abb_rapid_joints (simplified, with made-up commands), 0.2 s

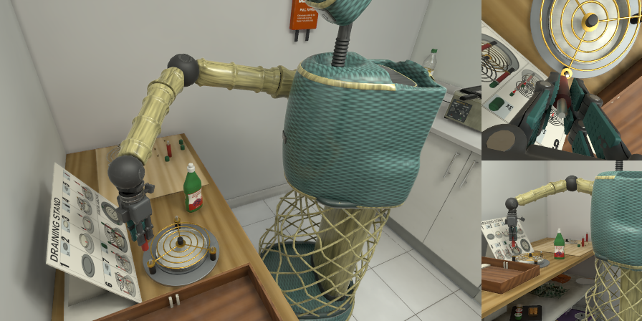R joints 102 -7 71 78 -73 -73 32, 682 326 180, -1 -1 -100, -75 66 0, 17. Torso joints 653. Base. Camera 443 948 845, -7 -84 -55, -100 7 2
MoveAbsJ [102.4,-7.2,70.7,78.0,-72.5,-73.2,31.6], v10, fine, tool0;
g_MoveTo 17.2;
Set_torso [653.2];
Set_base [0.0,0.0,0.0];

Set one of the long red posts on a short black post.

MoveAbsJ [102.1,-8.5,71.1,76.5,-72.6,-73.4,31.7], v80, fine, tool0;
g_MoveTo 0.0;
Set_torso [654.0];
